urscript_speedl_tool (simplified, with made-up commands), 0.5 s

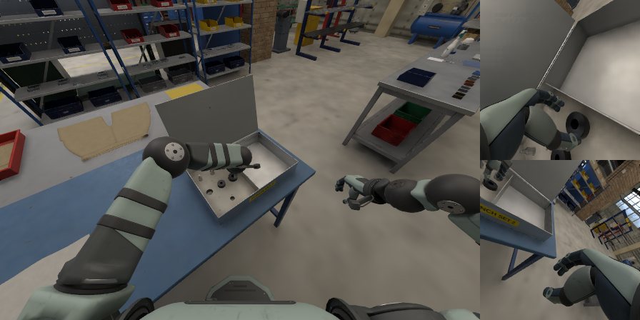R 346 485 268, 0 100 1, 1 -1 100, 31, tips 12 17 105, 20 61 105, 6 61 105, -8 34 55. L -34 610 459, -1 100 0, 34 0 -94, 53, tips 13 -6 104, 20 -72 105, 5 -72 105, -8 -33 55. Base. Head 0 49. Camera 685, 0 75 66, 100 0 0

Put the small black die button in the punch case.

right: speedl(in_tool([0.000, 0.000, 0.000, 0.00, 0.00, 0.00]), a=5)
right: rq_move(156)
right: set_thumb([0.000, 0.000, 0.000])
right: set_index([0.000, 0.000, 0.000])
right: set_middle([0.000, 0.000, 0.000])
right: set_ring([0.000, 0.000, 0.000])
left: speedl(in_tool([-0.152, -0.027, -0.092, 0.01, 0.01, 0.02]), a=5)
left: rq_move(90)
left: set_thumb([0.000, 0.000, 0.000])
left: set_index([0.000, 0.000, 0.000])
left: set_middle([0.000, 0.000, 0.000])
left: set_ring([0.000, 0.000, 0.000])
set_base([0.000, 0.000, 0.000])
set_head([0.00, 0.00])
